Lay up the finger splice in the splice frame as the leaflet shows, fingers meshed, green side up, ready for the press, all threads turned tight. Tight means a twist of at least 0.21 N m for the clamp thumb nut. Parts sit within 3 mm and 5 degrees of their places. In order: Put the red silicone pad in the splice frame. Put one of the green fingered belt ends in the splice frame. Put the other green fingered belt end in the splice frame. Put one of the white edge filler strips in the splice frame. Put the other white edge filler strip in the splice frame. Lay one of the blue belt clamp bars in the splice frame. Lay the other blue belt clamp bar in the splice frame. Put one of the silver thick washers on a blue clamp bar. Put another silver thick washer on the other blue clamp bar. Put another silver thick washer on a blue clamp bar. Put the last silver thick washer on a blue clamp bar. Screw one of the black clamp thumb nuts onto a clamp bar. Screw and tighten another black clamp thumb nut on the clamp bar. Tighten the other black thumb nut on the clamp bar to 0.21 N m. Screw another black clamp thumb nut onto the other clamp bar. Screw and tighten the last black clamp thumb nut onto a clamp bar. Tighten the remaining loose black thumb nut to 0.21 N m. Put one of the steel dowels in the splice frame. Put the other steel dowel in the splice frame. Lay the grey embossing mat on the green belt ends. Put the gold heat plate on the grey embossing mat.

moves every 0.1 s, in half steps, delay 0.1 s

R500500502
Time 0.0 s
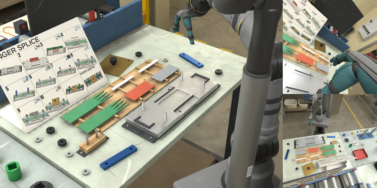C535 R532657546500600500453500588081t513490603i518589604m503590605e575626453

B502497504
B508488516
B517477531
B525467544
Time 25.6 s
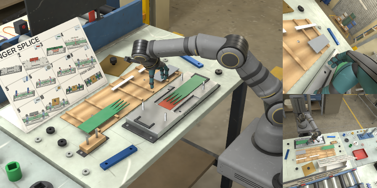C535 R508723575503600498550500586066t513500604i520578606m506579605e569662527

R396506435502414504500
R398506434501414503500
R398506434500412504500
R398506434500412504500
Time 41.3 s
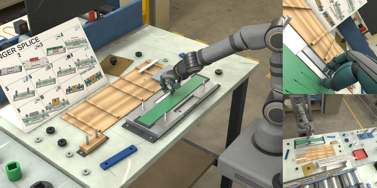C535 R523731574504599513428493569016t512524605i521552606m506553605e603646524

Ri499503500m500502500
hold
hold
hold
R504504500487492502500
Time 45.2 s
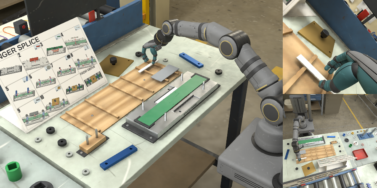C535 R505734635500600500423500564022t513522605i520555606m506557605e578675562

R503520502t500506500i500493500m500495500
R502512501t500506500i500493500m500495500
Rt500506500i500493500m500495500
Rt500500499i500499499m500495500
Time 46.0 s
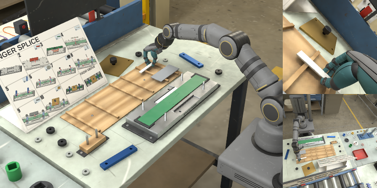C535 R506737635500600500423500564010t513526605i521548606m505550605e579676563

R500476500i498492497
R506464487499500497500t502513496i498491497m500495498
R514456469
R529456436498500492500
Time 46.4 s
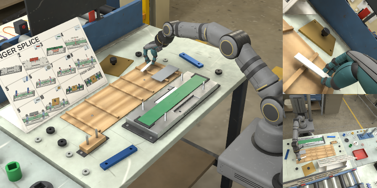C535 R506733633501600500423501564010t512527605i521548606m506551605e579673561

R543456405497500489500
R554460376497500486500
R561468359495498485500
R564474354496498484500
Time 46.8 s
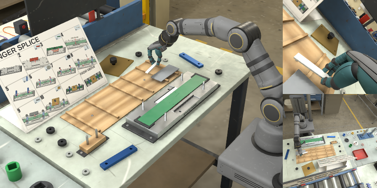C535 R512727619506600499423505564009t512527605i521548606m506551605e583662552

R566480351494500483500
R566482351494500482500t504513496
R567486349494500483500
R567490349494498482500
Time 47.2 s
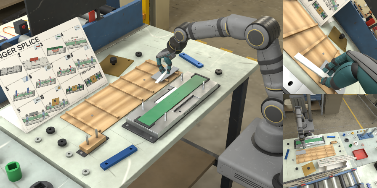C535 R522723596514599497424513563010t512527605i521548606m506550605e593651536

R566496351496498484500
R561504364496500484500
R552514382497500486500
R540522414496500488500
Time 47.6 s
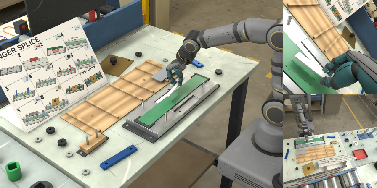C535 R532723572522597495425520562010t513527605i522548606m506550605e605646524

R525528447
R512524472
hold
hold
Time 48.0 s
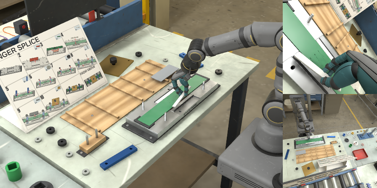C535 R536727563526596494425524562010t513527605i522548606m506550605e610645520

Ri497491496
hold
hold
hold
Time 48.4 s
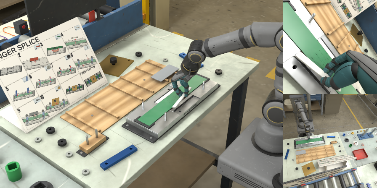C535 R536727563526596493425524562010t513527605i521548606m506550605e610645520

hold
R498500503
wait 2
R501500503
hold
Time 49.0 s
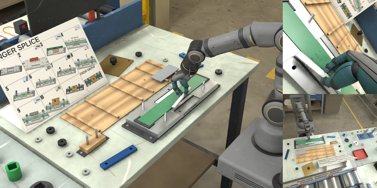C535 R536727563526596493425524562010t513527605i521548606m506550605e610645520

hold
R499502502503504499500
R499502502503508499500
R500506500505514499500
R500508500505514499500
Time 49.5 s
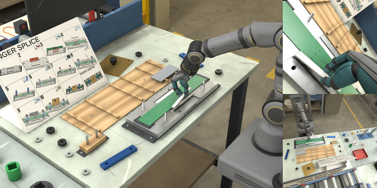C535 R536728563526596494427524564010t513527605i521548606m506550605e610645520

R500512500505512499500
R500514500503508499500
R500512500502510501500
R500508500504514505500
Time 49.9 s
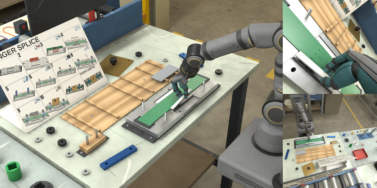C535 R536730563526596494432522570010t513527605i521548606m506550605e608645521

R503504499512510514500
R505502499521504524500
R507502497525496529500
R505502496521494527500t503511497i498494498m500497499
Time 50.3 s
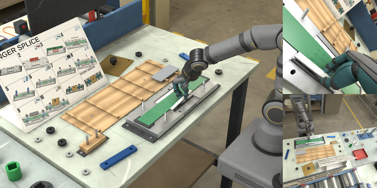C535 R536730563516599503433509574010t513527605i521548606m506550605e612645518

R502502497515494518500t501504499i499498499m500499499
Rt500499500i500501500m500501500
Rt500499500i500501500m500501500
Rt500498500i500502500m500502500
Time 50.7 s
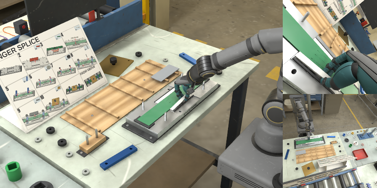C535 R536731563509599509431499572013t512525605i521549606m506551605e615645516

Rt500498500i500502500m500503500
Rt500495500i500507500m500505500
Rt500497499m500503500
Rt501499499
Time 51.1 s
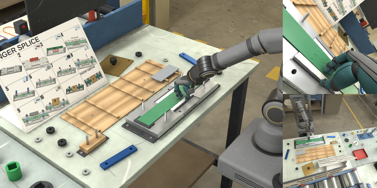C535 R536731563508599509431499572020t512522605i520553606m506555605e615645516

hold
hold
Ri500500499
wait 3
R500484500t500497500i500504500m499504500
R498470499t500493500i500508500m499508500
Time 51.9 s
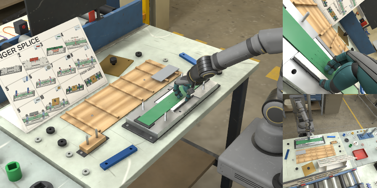C535 R536731563509599509431499572021t513522604i520556605m506556605e615645516

R487456490
R472454476499500502500
R443460452
R417468429496502502500
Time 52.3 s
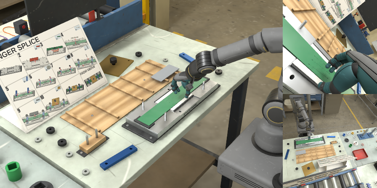C535 R533724560508599509431499572035t513516604i520564605m505563605e617645515

R397480408495502504500
R388492395495504504500
R385502384494502506500
R387508381494504506500
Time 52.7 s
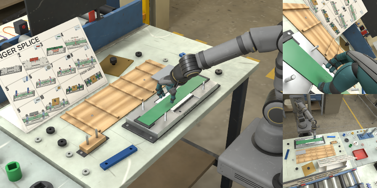C535 R517721547507599507432499573036t513515604i520564605m505564605e609645518

R390514376494502506500
R396516374494502506500
R401518370494502506500
R406520369494502506500
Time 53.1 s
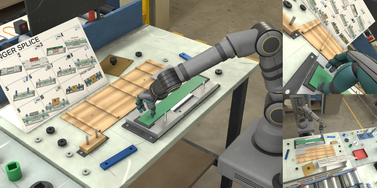C535 R499723527505600504433500574036t513515604i520564605m505564605e592649522

R411522365494504506500
R415526365494504506500
R426528374
R439530391497502505500
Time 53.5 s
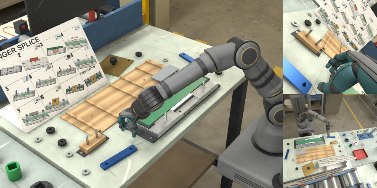C535 R484727506502600502435500576036t513515604i520564605m505564605e574658519

R458530426497500505500
R476526455
R488518481
hold
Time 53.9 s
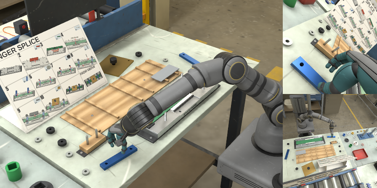C535 R477732494500600500435500576036t513515604i520564605m505564605e564668511

hold
hold
hold
R502506501
R503514502
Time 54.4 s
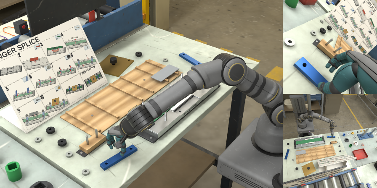C535 R477733493500600500435500576036t513515604i520564605m505564605e564668511

R503526502
R503536502500498500500t500502500i500498500m500497500
R503536502t500505500i500496500m500495500
R502530501
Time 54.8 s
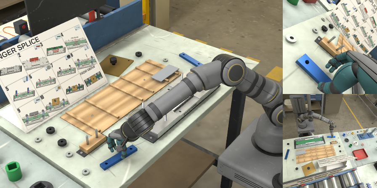C535 R477737493500600500435500576034t513516604i520563605m505562605e563668511

R502518501i500496500m500495500
Rt500503500i500496500m500495500
Ri500496500m500495500
Rt500500501i500496500m501500500
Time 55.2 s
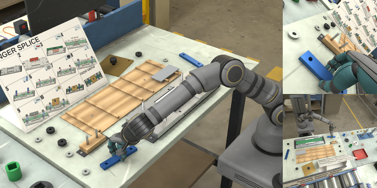C535 R477740493500600500434500575024t513520604i520557605m505557606e563669511

Rt500498500i500496500
Rt500503499i499500500m500497499
R502498501t501512497i499497499m499493498
R501486503t501519495i499494498m499490497
R502472504t502520494i499492497m500490496
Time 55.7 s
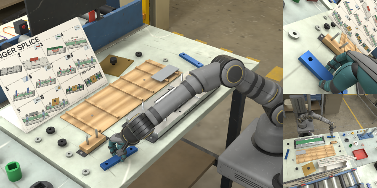C535 R478740493500600500434500575022t513522604i520556605m505555605e563669511

R514460511500494500500i499491497m500490496
R531452519500484500500t501519494i499491498m500489496
R559450533500470500500
R584450551500456500500
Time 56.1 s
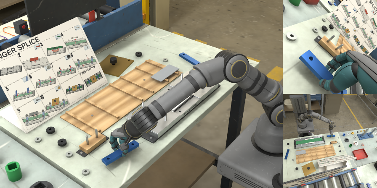C535 R480734495500600500431500572021t513522604i520556605m506555605e566666512

R599456564500442500500
R600462574500432500500
R589470577499426497500
R573474577499426497500
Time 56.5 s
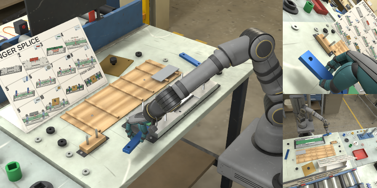C535 R495728504500600500412500547021t513522604i520555605m506555605e584652519

R555478575501428498500
R538478572502430501500
R526480569501434503500
R518480571501432503500
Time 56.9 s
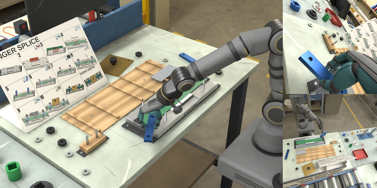C535 R504724515501600500400501509021t513522604i520555605m506555605e601646520

R514478574499426502500
R509478578499418502500
R506478583498410503500
R503480588498404503500e453518579
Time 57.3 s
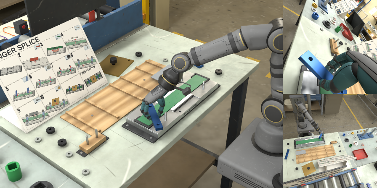C535 R507722526502600500405502470021t513522604i520555605m506555605e603646522

R501486584498410503500e447526587
R500494574499422502500e449530584
R500504554499446502500
R500512531500468500500
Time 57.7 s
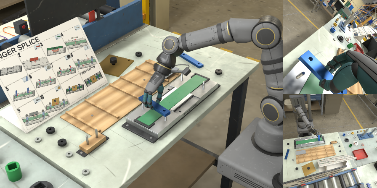C535 R507720539500600500431500427021t513522604i520555605m506555605e594650537

R501512514500484500500
hold
hold
hold
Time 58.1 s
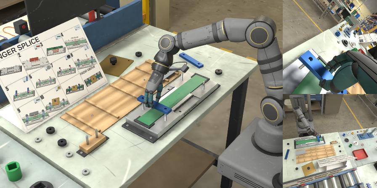C535 R507722541500600500436500423021t513522604i520555605m506555605e593651539

hold
R501500503499500502500
R502502504495500504500
R502504504
R502508504
R501510503
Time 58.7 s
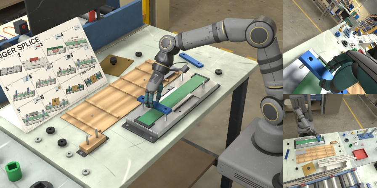C535 R508722541499600498437498423021t513522604i520555605m506555605e593652540

R501512503
R500512500
R500512500
R500512500
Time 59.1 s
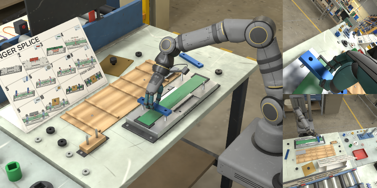C535 R508724541498600498436497423021t513522604i520555605m506555605e593652540

R502512501
R502512501
R502512501
R499512502
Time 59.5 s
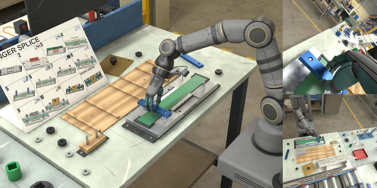C535 R508726541498600498436497423021t513522604i520555605m506555605e592652541

R499512502
R499512502
R502512501
R502512501
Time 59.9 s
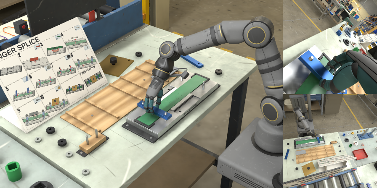C535 R508728541498600498437497423021t513522604i520555605m506555605e592653542

R502512501
R500510500
hold
hold
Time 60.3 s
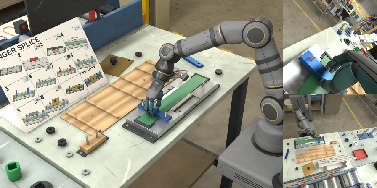C535 R508730541498600498436497423021t513522604i520555605m506555605e591653542

hold
R501500503
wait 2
Rt501510498i499496499m499494498
Rt500499500i500499500m500499500
Ri500501500m500501500
